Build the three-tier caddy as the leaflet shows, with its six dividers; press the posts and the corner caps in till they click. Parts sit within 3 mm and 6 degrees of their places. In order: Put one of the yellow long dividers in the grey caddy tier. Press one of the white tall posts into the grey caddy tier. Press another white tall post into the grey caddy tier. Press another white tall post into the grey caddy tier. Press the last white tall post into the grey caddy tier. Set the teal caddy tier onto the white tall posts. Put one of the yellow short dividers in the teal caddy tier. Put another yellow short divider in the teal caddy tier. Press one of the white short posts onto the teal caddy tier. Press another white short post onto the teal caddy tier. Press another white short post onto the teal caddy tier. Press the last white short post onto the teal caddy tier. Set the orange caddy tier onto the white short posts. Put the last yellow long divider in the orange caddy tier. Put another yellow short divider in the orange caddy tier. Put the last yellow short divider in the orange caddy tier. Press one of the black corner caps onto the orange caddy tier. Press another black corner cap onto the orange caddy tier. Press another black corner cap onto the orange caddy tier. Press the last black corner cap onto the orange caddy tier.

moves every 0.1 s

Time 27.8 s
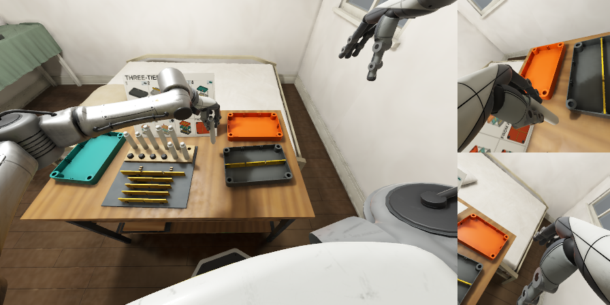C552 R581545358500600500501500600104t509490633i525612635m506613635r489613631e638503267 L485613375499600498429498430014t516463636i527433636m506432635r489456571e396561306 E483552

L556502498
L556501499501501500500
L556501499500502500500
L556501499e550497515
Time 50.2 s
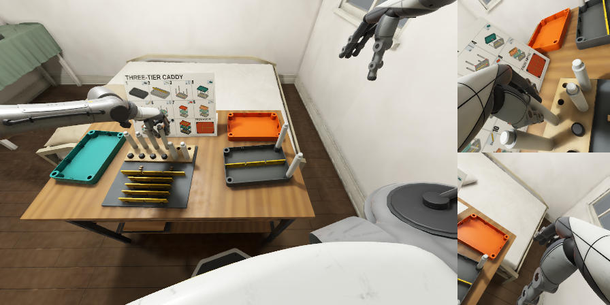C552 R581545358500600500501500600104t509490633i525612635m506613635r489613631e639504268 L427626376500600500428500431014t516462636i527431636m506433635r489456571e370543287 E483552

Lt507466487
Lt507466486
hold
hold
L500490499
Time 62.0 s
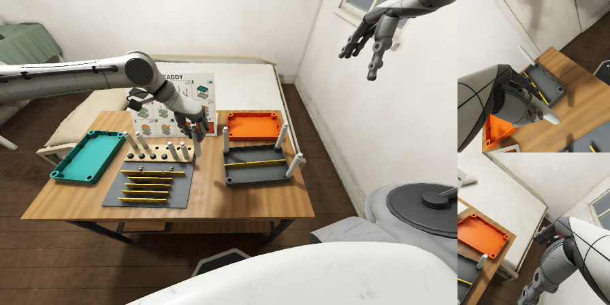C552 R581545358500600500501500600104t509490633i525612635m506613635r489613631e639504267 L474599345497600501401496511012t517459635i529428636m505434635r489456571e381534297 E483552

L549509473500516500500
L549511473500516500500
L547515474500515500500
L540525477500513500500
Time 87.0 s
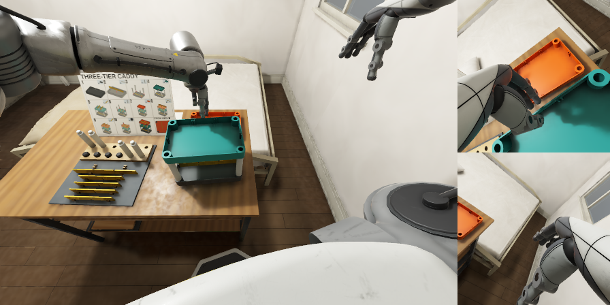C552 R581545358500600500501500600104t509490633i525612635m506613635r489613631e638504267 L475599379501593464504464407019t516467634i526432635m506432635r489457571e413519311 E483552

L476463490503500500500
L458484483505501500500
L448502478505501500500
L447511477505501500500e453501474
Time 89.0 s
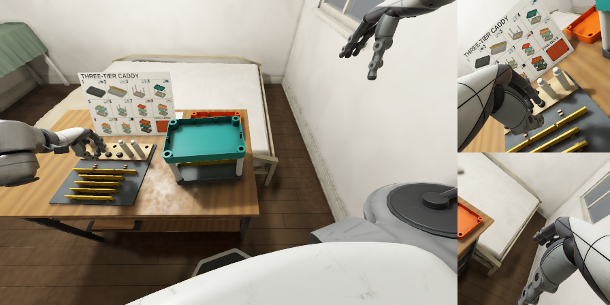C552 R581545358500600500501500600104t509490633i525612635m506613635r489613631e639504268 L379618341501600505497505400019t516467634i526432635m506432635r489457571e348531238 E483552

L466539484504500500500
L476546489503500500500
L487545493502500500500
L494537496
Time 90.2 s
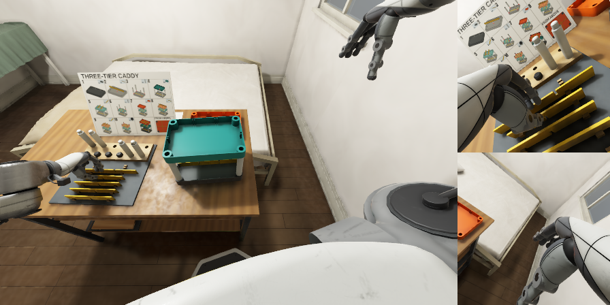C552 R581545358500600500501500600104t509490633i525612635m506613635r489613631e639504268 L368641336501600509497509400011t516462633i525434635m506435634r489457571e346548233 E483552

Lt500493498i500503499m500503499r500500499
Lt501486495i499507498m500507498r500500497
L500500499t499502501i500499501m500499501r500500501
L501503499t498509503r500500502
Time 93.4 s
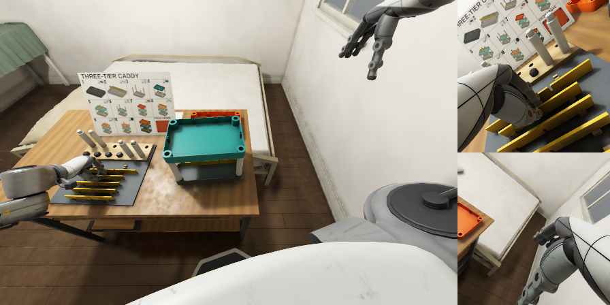C552 R581545359500600500501500600104t509490633i525612635m506613635r489613631e639504268 L368646336501599510497510401000t517456634i525442635m506441634r489459567e346553234 E483552

Lr500502501
Lr500502502
Lr500502502
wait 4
L500490499
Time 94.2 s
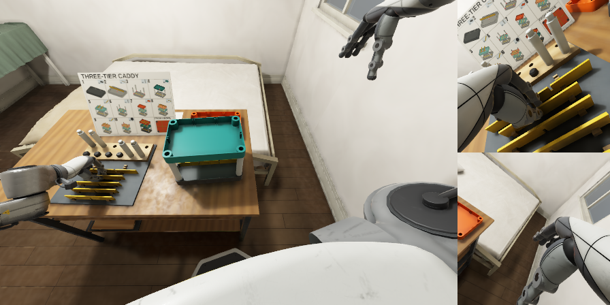C552 R581545359500600500501500600104t509490633i525612635m506613635r489613631e639504268 L368646336501599510497510401000t517456634i525442635m506441635r489462569e346553234 E483552

L500479499
L500468500
L501462500
L500453499500501500500e502459498
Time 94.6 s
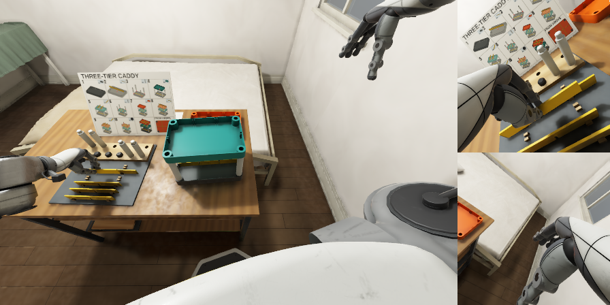C552 R581545358500600500501500600104t509490633i525612635m506613635r489613631e639504268 L368633336501599510497510401000t517456634i525441636m506441635r489462569e346544232 E483552

L500447499
L499442499
L501443499499501500500
L504443500499503500500
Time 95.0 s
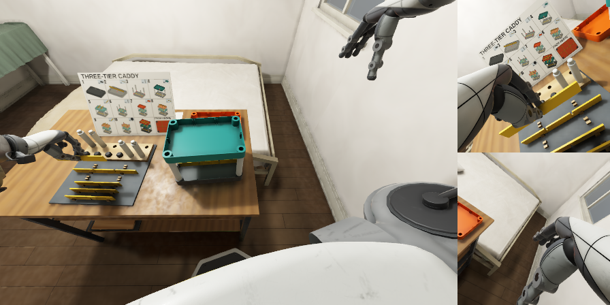C552 R581545358500600500501500600104t509490633i525612635m506613635r489613631e639504268 L368610336501599511495511401000t517456634i525441636m506441635r489462569e348527229 E483552

L511445501499505500500
L525453503500509500500
L538465506500513501500
L548480508499517501500e506484522
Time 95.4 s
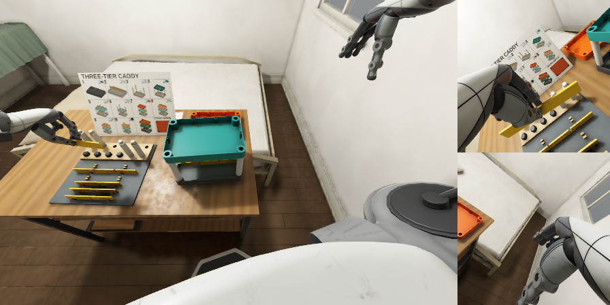C552 R581545359500600500501500600104t509490633i525612635m506613635r489613631e639504268 L380593339502599511481511402000t517456634i525441636m506441635r489462569e350517228 E483552

L553492509499519500500e506487529
L556498510500519500500e507491534
L557501509500519500500
L556501508500519500500
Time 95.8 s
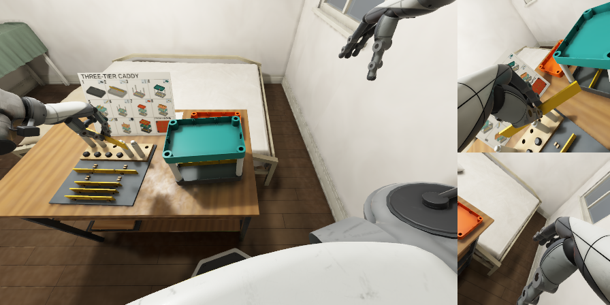C552 R581545358500600500501500600104t509490633i525612635m506613635r489613631e639504268 L403593342504600509455510411000t517456634i525441636m506441635r489462569e353513240 E483552

L555500508500519499500
L555500509500519499500e516489542
L555501509500519499500e520488544
L556501509500519500500e523490545
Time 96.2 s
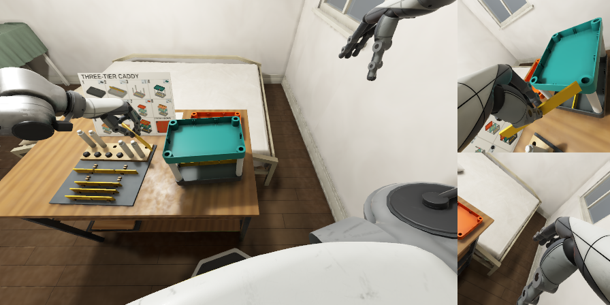C552 R581545358500600500501500600104t509490633i525612635m506613635r489613631e639504268 L425594346507600507433510427000t517456634i525441636m506441635r489462569e359509257 E483552

L556501509501519500500e524494544
L556500508501519500500
L555500508500519499500
L554500508500519499500
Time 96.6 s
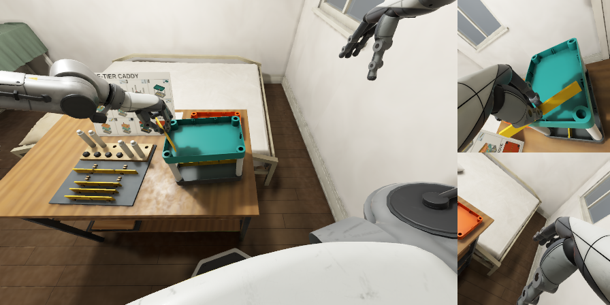C552 R581545358500600500501500600104t509490633i525612635m506613635r489613631e639504268 L449594350509600505415510448000t517456634i525441636m506441635r489462569e369508274 E483552

L555501508500519500500e523520541
L555501508500519500500e526522541
L555501508500519499500e530523541
L554501508501519499500e531527539
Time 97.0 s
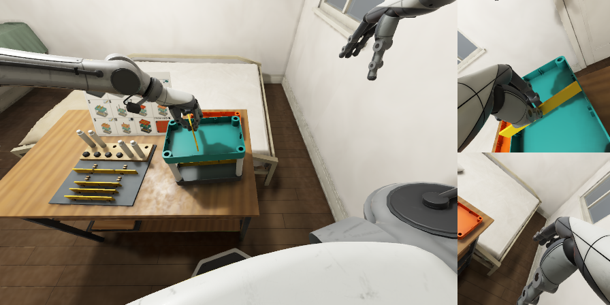C552 R581545358500600500501500600104t509490633i525612635m506613635r489613631e639504268 L472595354510600502404510473000t517456634i525441636m506441635r489462569e379516291 E483552

L553501508501518499500e534528537
L545502507501515500500e532526531
L534504505500512500500e528521524
L518503502500507499500e516512513
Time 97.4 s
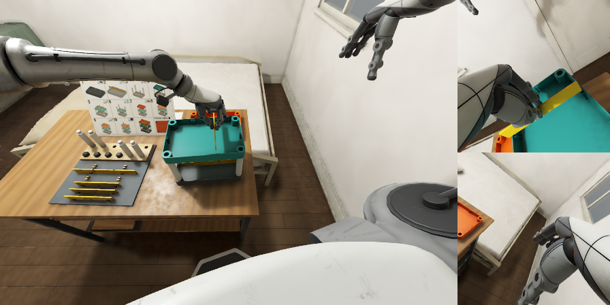C552 R581545358500600500501500600104t509490633i525612635m506613635r489613631e638504267 L489596357510600500401510494000t517456634i525441636m506441635r489462569e392526303 E483552

L506500499e506506505
hold
hold
hold
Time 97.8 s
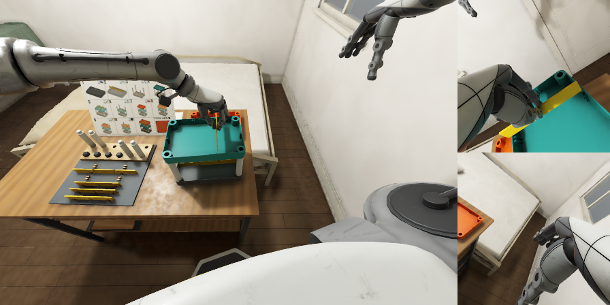C552 R581545358500600500501500600104t509490633i525612635m506613635r489613631e639504268 L489596357511599500401511494000t517456634i525441636m506441635r489462569e394527305 E483552

hold
L500503497501499499500
L500506496502498498500
L499507496
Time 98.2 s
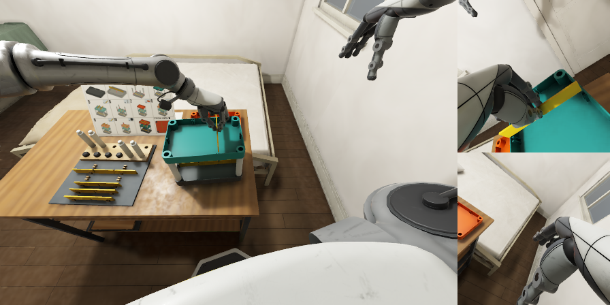C552 R581545358500600500501500600104t509490633i525612635m506613635r489613631e638504267 L490598356512599502401512493000t517456634i525441636m506441635r489462569e393527304 E483552

L499506498
L498505498
L497504499
L496503498
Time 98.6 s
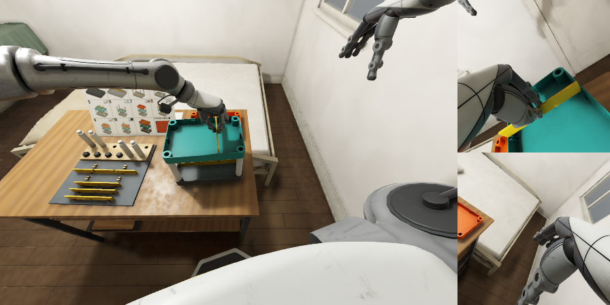C552 R581545358500600500501500600104t509490633i525612635m506613635r489613631e638504268 L489600356512599502401513493000t517456634i525441636m506441634r489462569e392528304 E483552

hold
L499504499
L501504499
L500504499
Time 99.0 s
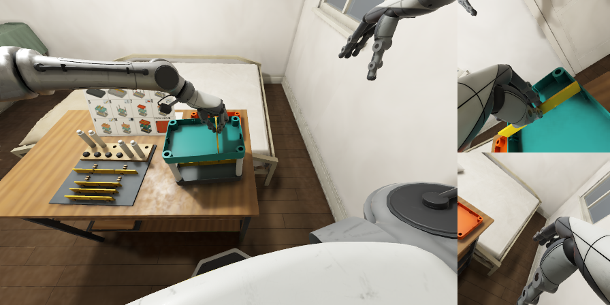C552 R581545358500600500501500600104t509490633i525612635m506613635r489613631e639504268 L489600357512599503401513493000t517456634i525441636m506441634r489462569e392529304 E483552

L498505499
L498506498
hold
hold
L499502499
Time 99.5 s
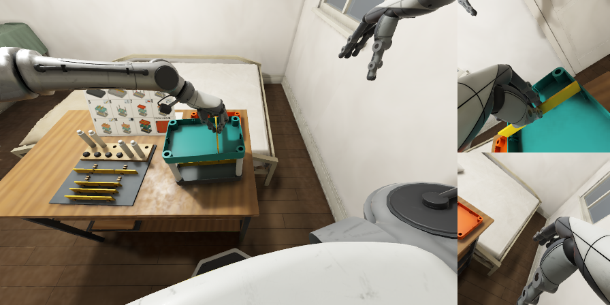C552 R581545358500600500501500600104t509490633i525612635m506613635r489613631e638504268 L489600357513599503401513493000t517456634i525441636m506441634r489462569e392529304 E483552

L499499499
L499495498
L499492498
L499492498
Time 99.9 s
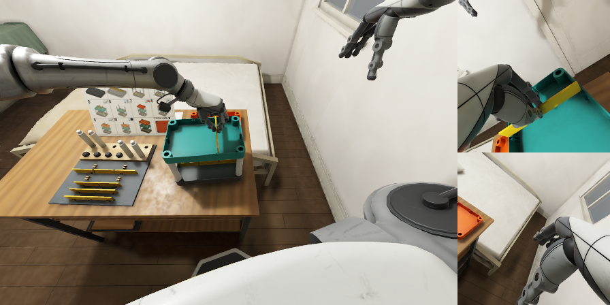C552 R581545358500600500501500600104t509490633i525612635m506613635r489613631e639504267 L489598356512599502401512493000t517456634i525441636m506441635r489462569e392528303 E483552

hold
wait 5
L499499498
hold
hold
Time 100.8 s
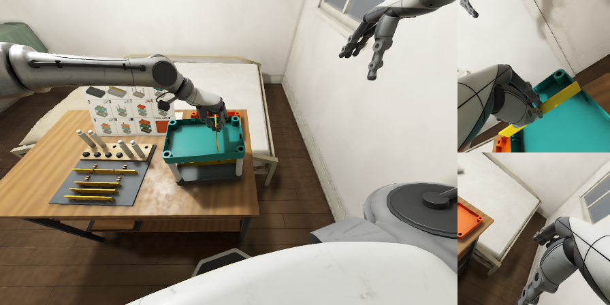C552 R581545358500600500501500600104t509490633i525612635m506613635r489613631e639504267 L489598356512599502401512493000t517456634i525441636m506441635r489462569e391527303 E483552

L501500499499500503500
L502502499499500505500
L503504499e510495505
L501506498
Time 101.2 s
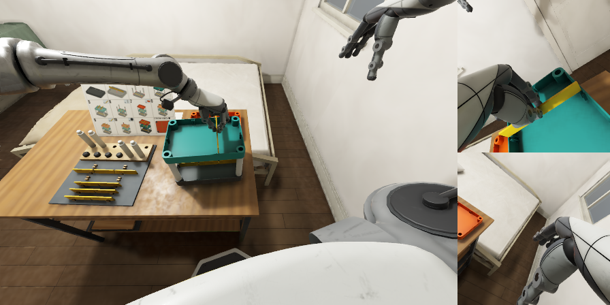C552 R581545358500600500501500600104t509490633i525612635m506613635r489613631e638504267 L490599356508600501401508493000t517456634i525441636m506441635r489462569e394526305 E483552

L498504498500500500500
L495503498
L495501499
L496502498
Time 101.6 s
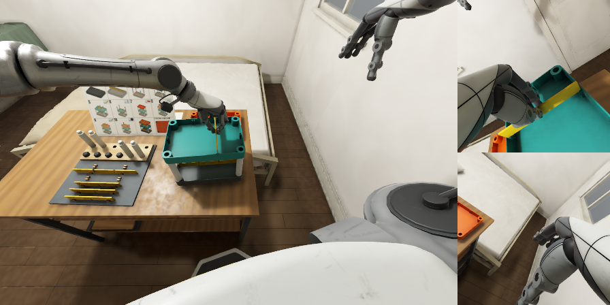C552 R581545358500600500501500600104t509490633i525612635m506613635r489613631e639504268 L488601356508600501401508493000t517456634i525441636m506441634r489462569e394526305 E483552

L501501499
L504501499
L502500499
L498500498
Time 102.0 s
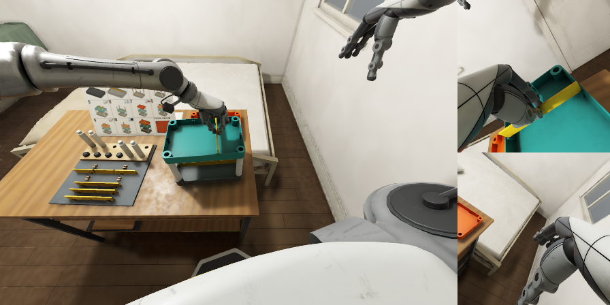C552 R581545358500600500501500600104t509490633i525612635m506613635r489613631e638504267 L489601356508600501401508493000t517456634i525441636m506441635r489462569e394527305 E483552

L497501498
hold
hold
hold
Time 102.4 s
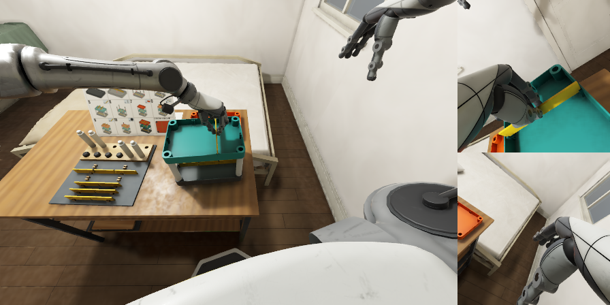C552 R581545358500600500501500600104t509490633i525612635m506613635r489613631e638504267 L489602356508600501401508493000t517456634i525441636m506441635r489462569e394527305 E483552

L499505499
L499510499
L499512498
L500510498
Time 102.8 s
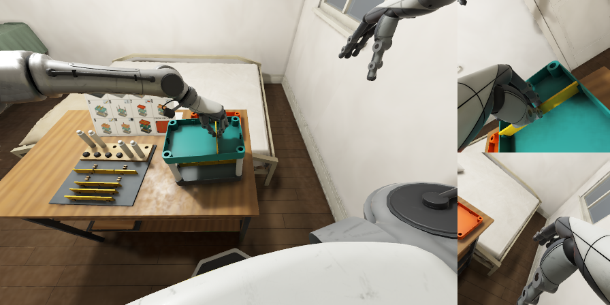C552 R581545358500600500501500600104t509490633i525612635m506613635r489613631e638504267 L489606356508600501401508493000t517456634i525441636m506441635r489462569e394529305 E483552

L500506499
L499502499
hold
hold
Lt503485495i498509497m500506498r500501502
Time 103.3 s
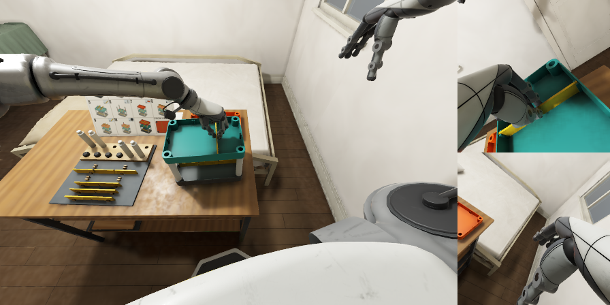C552 R581545358500600500501500600104t509490633i525612635m506613635r489613631e638504268 L489607356508600501401508493000t517456634i525441636m507441635r489463570e394530306 E483552

Lt501495498i499503499m500502499r500500501
Lt500501500i500499500m500499500r500500499
hold
Li500499500m500499500r500500499
Lt500501500i500499500m500499500
Lt500503500i500497500m500497500
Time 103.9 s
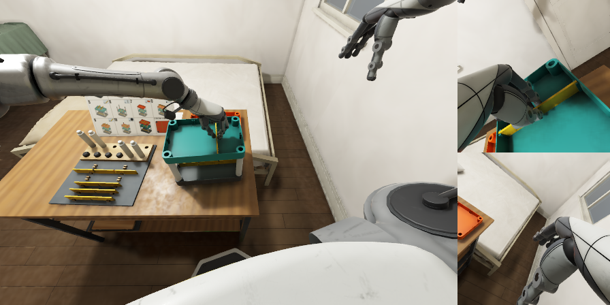C552 R581545358500600500501500600104t509490633i525612635m506613635r489613631e638504268 L489607356508600501401508493003t517458634i525439636m507439635r489462569e394530306 E483552

Lt499506500i500495500m500494500r500498501
Lm500496500r500496502
Li500498499r500496502
Lm500501500r500497501
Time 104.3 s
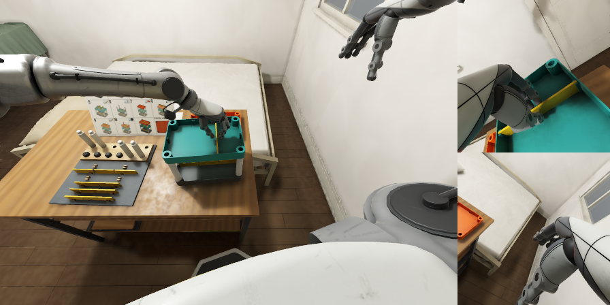C552 R581545358500600500501500600104t509490633i525612635m506613635r489613631e638504267 L489607356508600501401508493013t516464634i525434636m507434635r489459571e394530306 E483552

hold
L500496499r500499500
L500484499e502490499
L497471498500499500500
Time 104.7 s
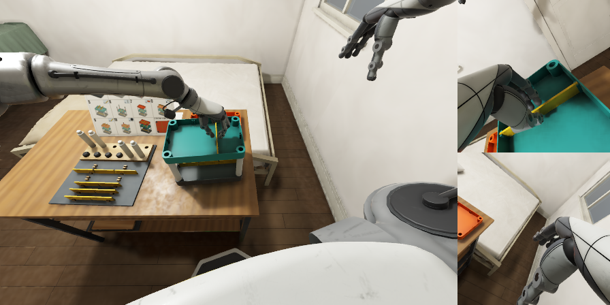C552 R581545358500600500501500600104t509490633i525612635m506613635r489613631e639504267 L489605356508600501401508493012t516464634i525435635m507435635r489457571e394529305 E483552

L485466495500495500500
L470471491500490500500
L456484488500486500500e469474470
L448497487500483499500e468476466
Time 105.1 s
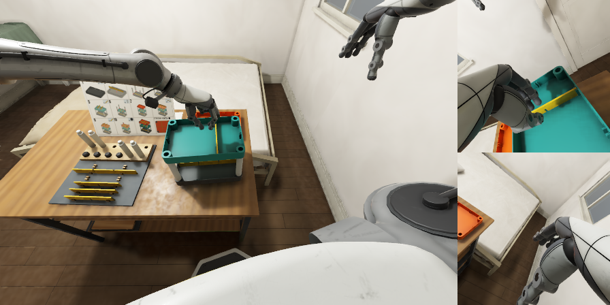C552 R581545358500600500501500600104t509490633i525612635m506613635r489613631e638504267 L478594353507600502402508480013t516464634i525435635m507435635r489457571e385518296 E483552

L445505486500482499500
L445507486500481500500
L446506487500481501500e478479465
L446506486500481500500e480482465
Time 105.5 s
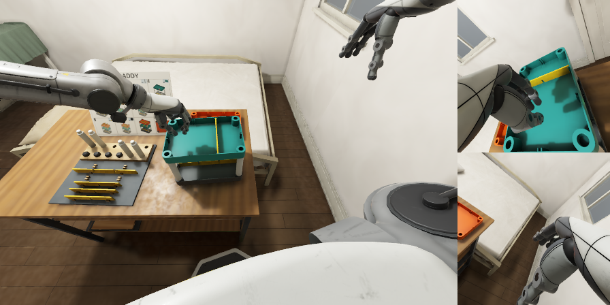C552 R581545358500600500501500600104t509490633i525612635m506613635r489613631e639504268 L456596349507600504411508455013t516464634i525435635m507435635r489457571e374509281 E483552

L446507486500482500500
L446507485500482500500
L445508485500481500500
L445508486500481500500
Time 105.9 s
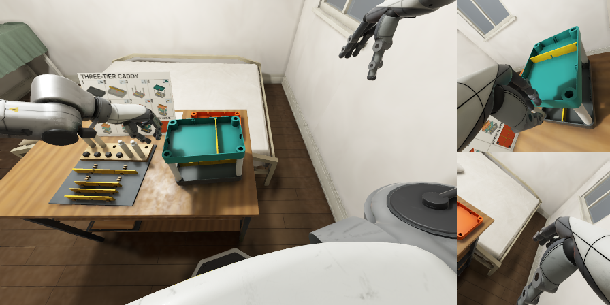C552 R581545358500600500501500600104t509490633i525612635m506613635r489613631e639504268 L434599343506600506426509433013t516464634i525435635m507435635r489457571e361510264 E483552

L446507486500482500500
L446506486500482500500
L446507486500481500500
L446507487500481500500
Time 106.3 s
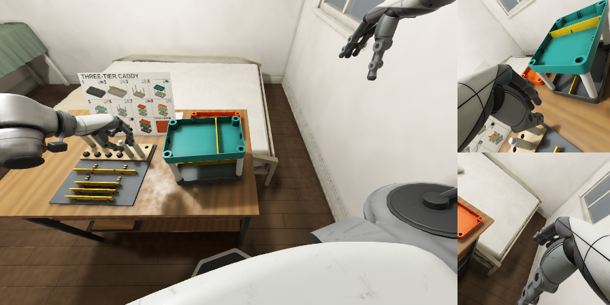C552 R581545358500600500501500600104t509490633i525612635m506613635r489613631e639504268 L411602338505600508447509416013t516464634i525435635m507435635r489457571e352518245 E483552

L446507487501481500500
L446507486501482500500e493508465
L446508486500482500500e496505470
L447508487500482500500
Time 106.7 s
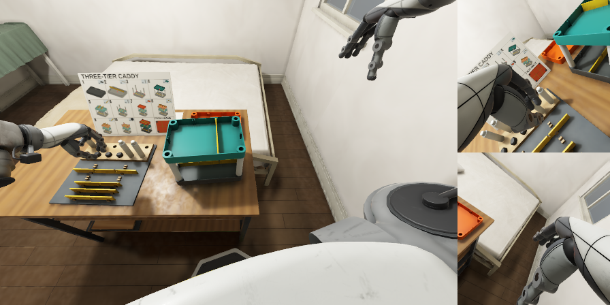C552 R581545358500600500501500600104t509490633i525612635m506613635r489613631e639504268 L389605333503600509471510405013t516464634i525435635m507435635r489457571e349522230 E483552

L450515487500482501500
L454524488500484501500
L465536491501488500500
L476546494501492500500
